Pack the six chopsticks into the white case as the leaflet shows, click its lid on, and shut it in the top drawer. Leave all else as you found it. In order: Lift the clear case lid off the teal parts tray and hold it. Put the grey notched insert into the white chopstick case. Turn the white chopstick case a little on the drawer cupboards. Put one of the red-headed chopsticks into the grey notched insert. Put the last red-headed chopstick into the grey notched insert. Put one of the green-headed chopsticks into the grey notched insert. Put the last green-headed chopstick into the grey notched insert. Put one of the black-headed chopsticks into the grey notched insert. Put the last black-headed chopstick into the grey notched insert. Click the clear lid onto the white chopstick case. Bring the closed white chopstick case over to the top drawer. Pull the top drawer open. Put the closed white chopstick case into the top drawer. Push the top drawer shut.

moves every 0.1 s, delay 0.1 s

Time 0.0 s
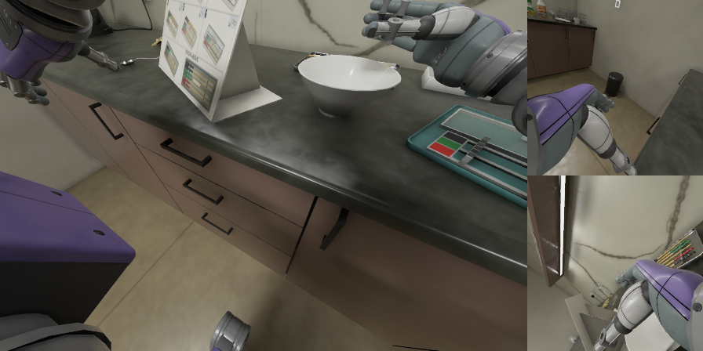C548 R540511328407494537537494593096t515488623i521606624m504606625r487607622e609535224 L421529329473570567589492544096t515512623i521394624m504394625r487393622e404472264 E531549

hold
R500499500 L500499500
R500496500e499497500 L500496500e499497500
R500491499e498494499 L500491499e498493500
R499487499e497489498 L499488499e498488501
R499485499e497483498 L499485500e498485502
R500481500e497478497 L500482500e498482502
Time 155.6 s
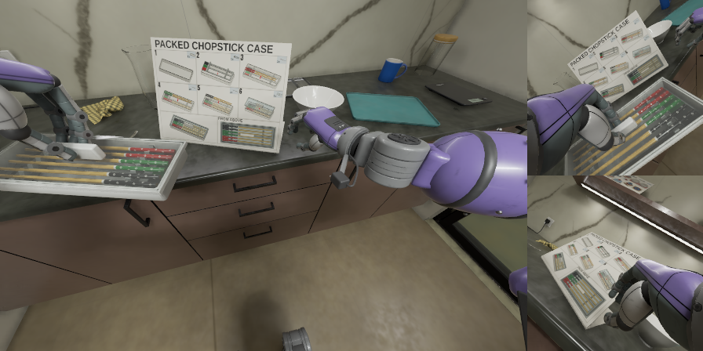C548 R522570339467576555461436566025t515526624i523567626m507566625r490540566e618543267 L432542297500600500484500401007t516467625i521445625m505445624r487447622e383541237 E486549

B500505500
B500505500
B500505500
B499505501
B499505501
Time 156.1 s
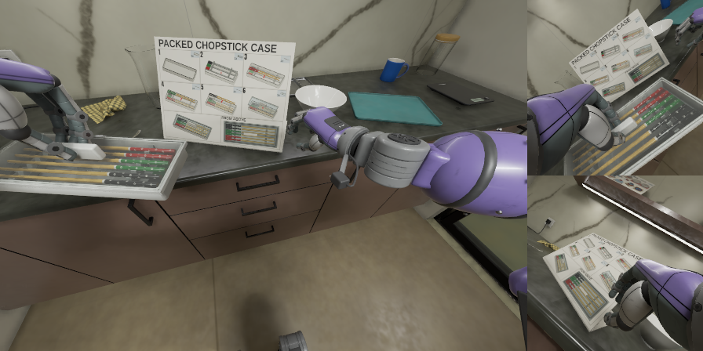C548 R522570339467576555461436565025t515526624i523567626m507566625r490540566e617543267 L432542297500600500484500401007t516467625i521445625m505445624r487447622e383541237 E486549

B499505500
B500505500
B500505500
B500505500
B499504500
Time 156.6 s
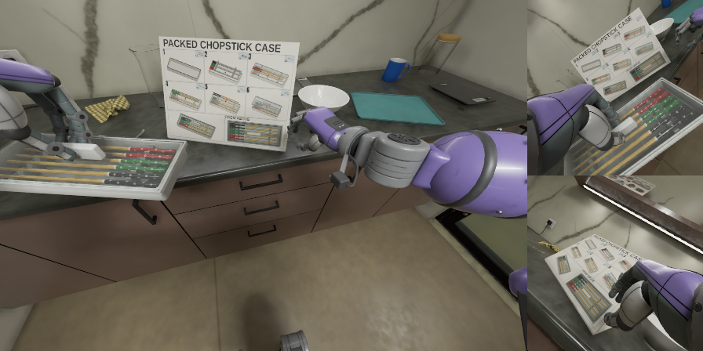C548 R522570339467576555461436565025t515526624i523567626m507566625r490540566e617543267 L432542297500600500484500401007t516467625i521445625m505445624r487447622e383541237 E486549

B499503500
B500503500
B500503501
B500502501
B500502500
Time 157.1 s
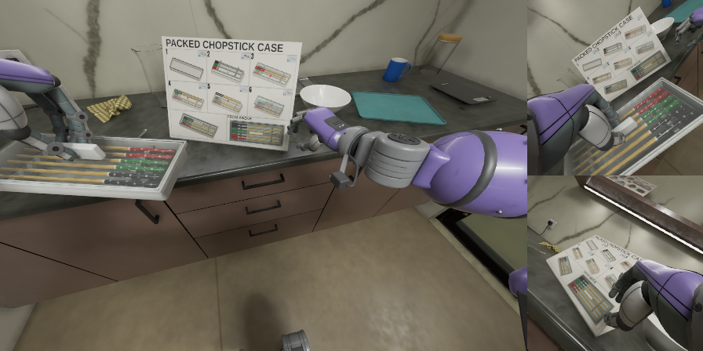C548 R522570339467576555461436565025t515526624i523567626m507566625r490540566e618543267 L432542297500600500484500401007t516467625i521445625m505445624r487447622e383541237 E486549

hold
hold
hold
hold
hold
R496506505503503502500
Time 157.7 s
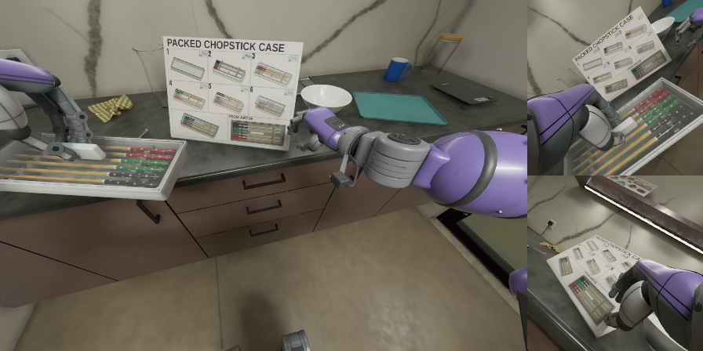C548 R522570339467576555461435565025t515526624i523567626m507566625r490540566e618543267 L432542297500600500484500401007t516467625i521445625m505445624r487447622e383541237 E486549

R491514508506506503500
R486527496510509505500
R482536480514512506500
R481540470515512507500
R482542469513510506500e472558485
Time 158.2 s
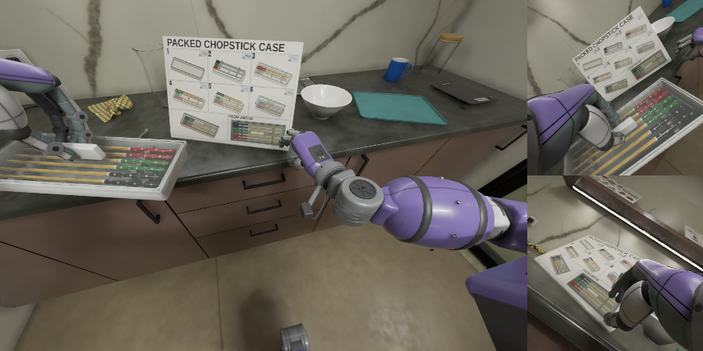C548 R515584335472561574478421557025t515526624i523567626m507566625r490540566e608567268 L432542297500600500484500401007t516467625i521445625m505445624r487447622e383541237 E486549

R483546472511509504500e470551483
R484545479509508502500e470543482
R485544488507505501500e472534486
R487542496505503501500e475525491
R492530503503502501500e482515497
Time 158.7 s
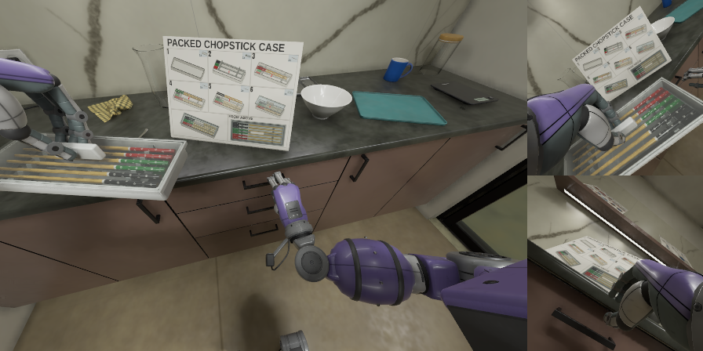C548 R507608326479547586489412545025t515526624i523567626m507566625r490540566e593589260 L432542297500600500484500401007t516467625i521445625m505445624r487447622e383541238 E486549

R496520505
R498510504
hold
hold
hold
hold
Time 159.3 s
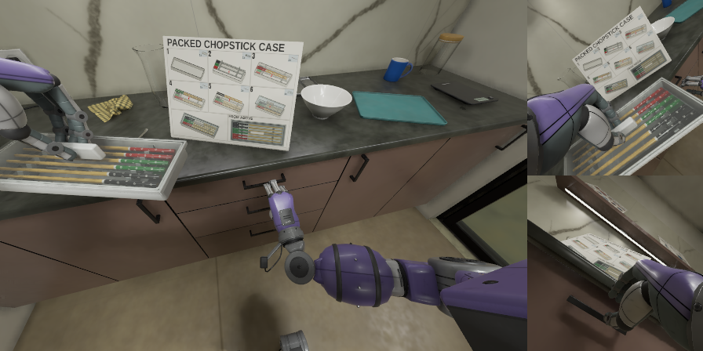C548 R506613327479546586489411545025t515526624i523567626m507566625r490540566e589591260 L432542297500600500484500401007t516467625i521445625m505445624r487447622e383541237 E486549

hold
R501499500
hold
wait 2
R498505509
R495510517
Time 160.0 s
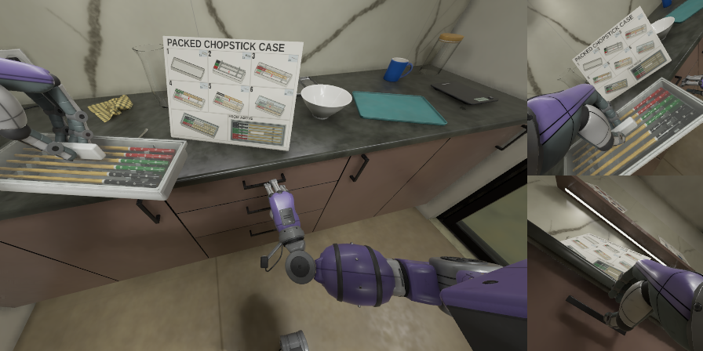C548 R506614329479546586489411545025t515526624i523567626m507566625r490540566e589591260 L432542297500600500484500401007t516467625i521445625m505445624r487447622e383541238 E486549

R493512521
R494512520
R495510517
R496508515
R497507514
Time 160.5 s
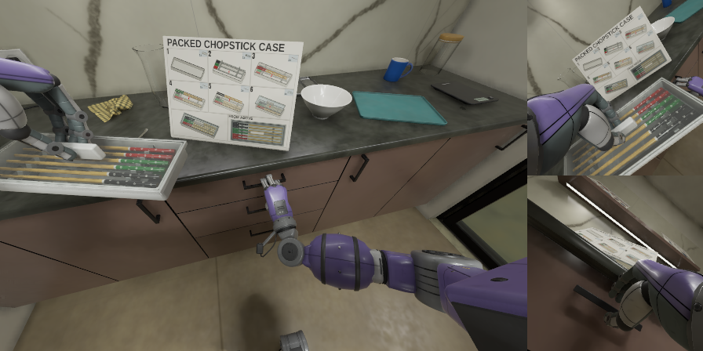C548 R503620339479546586489411545025t515526624i523567626m507566625r490540566e583593264 L432542297500600500484500401007t516467625i521445625m505445624r487447622e383541238 E486549

R497505512
R498503507
hold
Rm500501500
Rt500502500i500497500m500497500
Rt500504500i500494500m500495500
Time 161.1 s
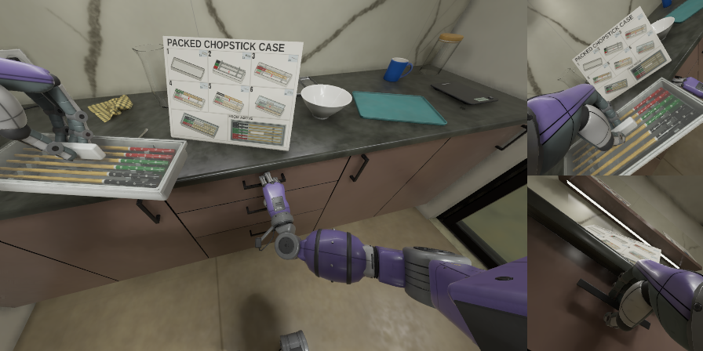C548 R502621342479546586489411545024t515527624i523567626m507565625r490540566e580594265 L432542297500600500484500401007t516467625i521445625m505445624r487447622e383541238 E486549

hold
Rt500504500i500494500m500495500
Rt500503500i500494500m500495500
Rt500503500i500494500m500495500
Rt500503501i500494500m500495500
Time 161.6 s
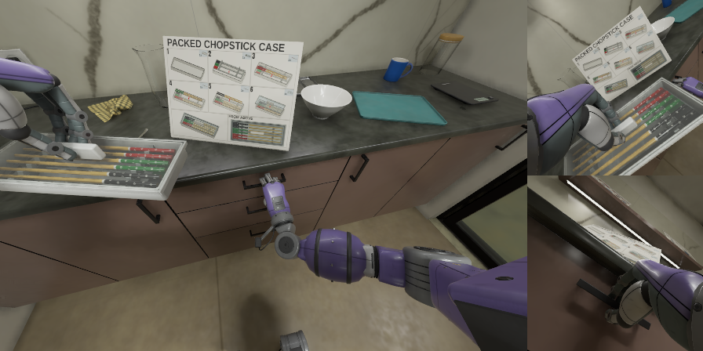C548 R502621342479546586489411545010t515532624i524557626m507557625r490540566e581594265 L432542297500600500484500401007t516467625i521445625m505445624r487447622e383541238 E486549

Rt500504500i500494500m500495500
Rt499504500i500499499m500495500
Rt499506500m500496500
Rt500501500i499496499m500499500
Rt502515494i498488496m499493495r500500498
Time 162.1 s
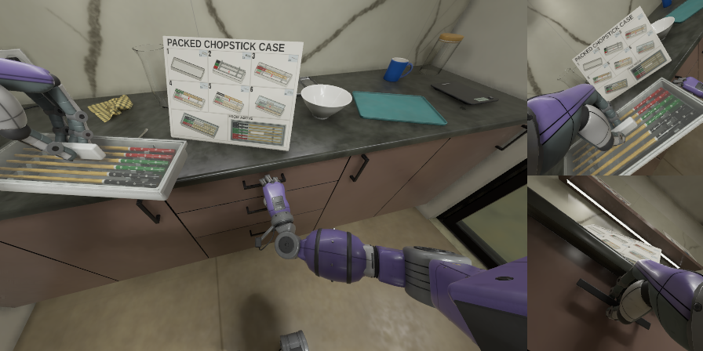C548 R502621342479546586489411545002t515536625i524556626m507552626r490540566e581594265 L432542297500600500484500401007t516467625i521445625m505445624r487447622e383541237 E486549

Rt504530485i496480492m498486490r500500497
Rt506539477i494475488m498481487
R501499498500501500500m498483490r500500497
Rt505535480m499486492r500500497
Rt504534480
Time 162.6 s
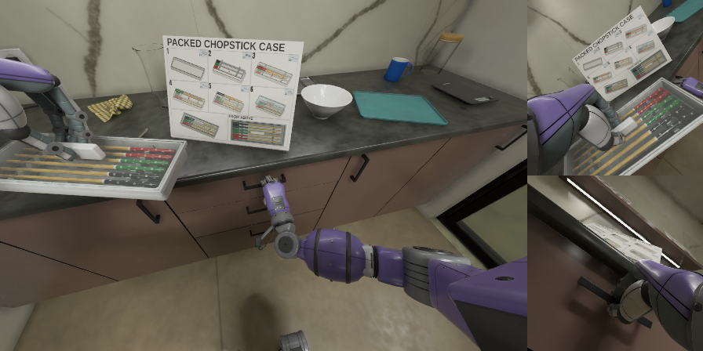C548 R502622343480547586490412546000t517541623i522552625m506547623r490540562e580594265 L432542297500600499484499401007t516467625i521445625m505445624r487447622e383541237 E486549

R500497497m499488492r500500497
R500497496m499487491
R502497490t504534480r500501497
R503497483
R504497478
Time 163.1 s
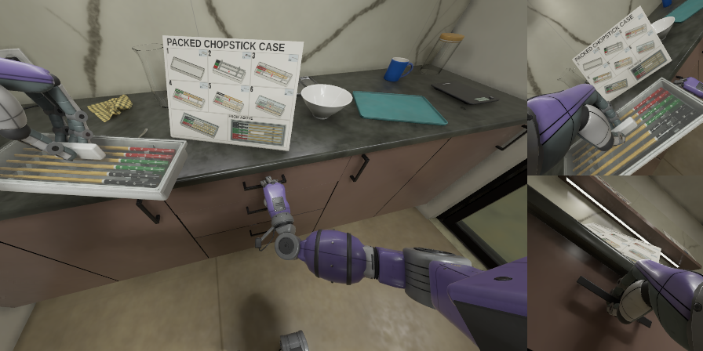C548 R503622340480547586490412546000t517541623i523552625m506546623r490541558e581594264 L432542297500600499484499401007t516467625i521445625m505445624r487447622e383541237 E486549

R505497475r500501498
R506497471
R507497466
R509498460r499501499
R510498455
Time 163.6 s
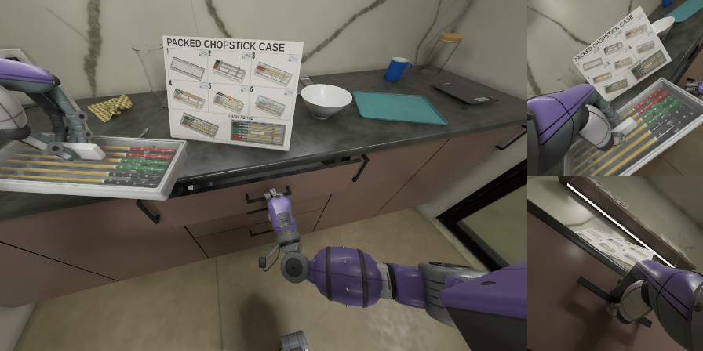C548 R506622325480547586490412545000t517541623i523551625m506546623r490542556e587594256 L432542297500600499484499401007t516467625i521445625m505445624r487447622e383541237 E486549

R511498451
R511498451
R510498452
R510498453
R510498452
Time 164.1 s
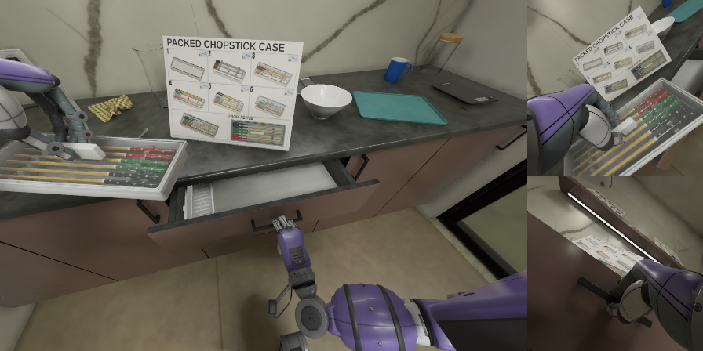C548 R512622301480547586490412545000t517541622i523551625m506546622r489543556e594593244 L432542297500600499484499401007t516467625i521445625m505445624r487447622e383541237 E486549

R510498452
R510498453
R509498457
R507498465
R505498475
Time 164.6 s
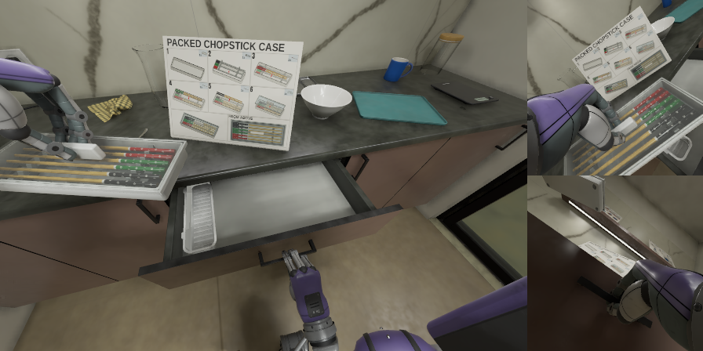C548 R517622280480547586490411545000t517541622i523551625m506545622r489543556e598591233 L432542297500600500484500401007t516467625i521445625m505445624r487447622e383541237 E486549

R502498487
hold
R499498498
hold
L501498501
L507496507e503494509
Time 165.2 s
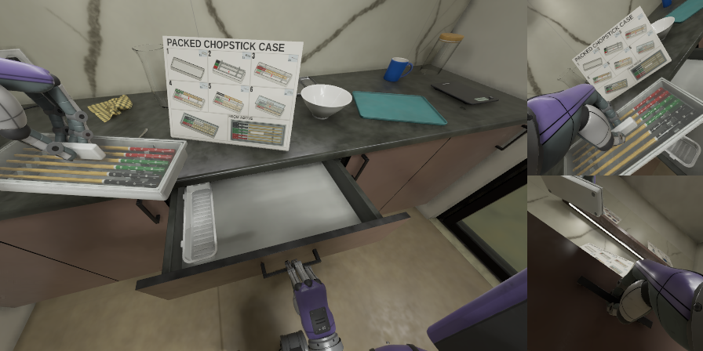C548 R518622277480546586490411545000t517541623i523551625m506545622r489543556e599591232 L433542297500600500484500401007t516467625i521445625m505445624r487447622e383541238 E486549

L515493515e506488518
L526494523e511485528
L535498527500499500500e517486535
L542503526500498500500e523491539
L546508524
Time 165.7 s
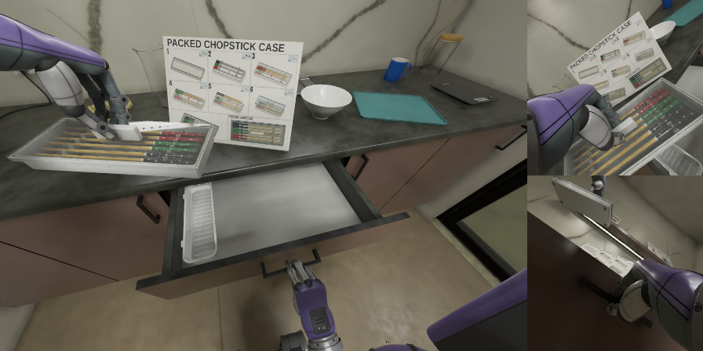C548 R518622277480546586490411545000t517541623i523551625m506545622r489543556e598591232 L448541309500600499486499401007t516467625i521445625m505445624r487447622e391535253 E486549

L547512521501498499500
L546514519501498499500
L546516517501498499500
L546518515501497499500
L546520513500497499500
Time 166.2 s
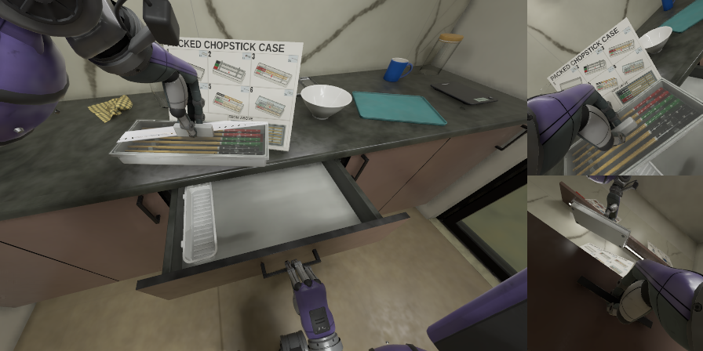C548 R518622277480546586490411545000t517541622i523551625m506545622r489543556e598591232 L473550320501600499490500400007t516467625i521444625m505445624r487447621e409537272 E486549

L546522512500497500500
L545523511501496500500
L544524509501496499500e533505516
L544527506501495498500e530495514
L543529504501494499500e527490512
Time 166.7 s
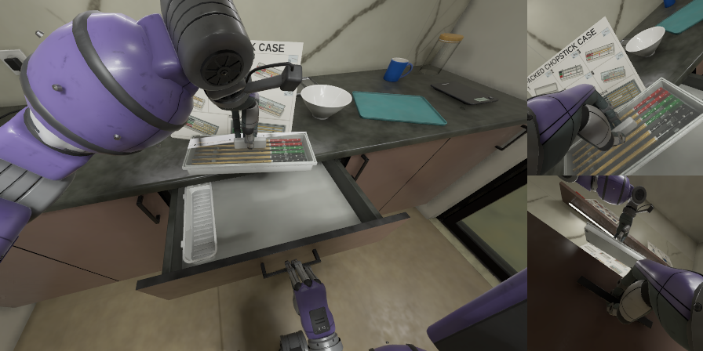C548 R518622277480546586490411545000t517541622i523551625m506545622r489543556e598591232 L498564325502600500498500400007t516467625i521445625m505445624r487447621e428539282 E486549

L539531500501494499500e529498510
L534534495500493498500e530511507
L523535487500493498500e520519502
L512531481501494499500e510519499
L502523481
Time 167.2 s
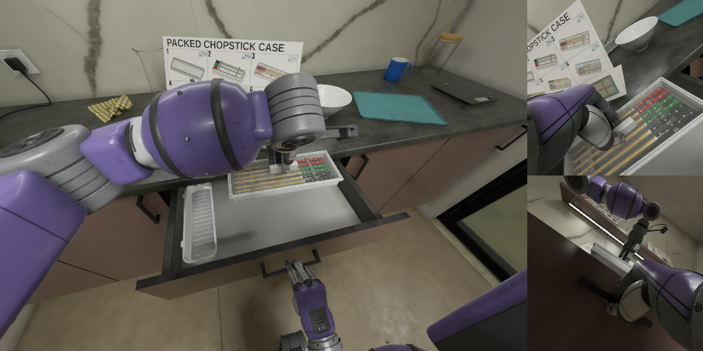C548 R518622277480546586490411545000t517541622i523551625m506545622r489543556e598591232 L514582321503600501510501401007t516467625i521445625m505445624r487447621e440545285 E486549

L496513486500498500500
L496506492t500482493
L499501497
hold
hold
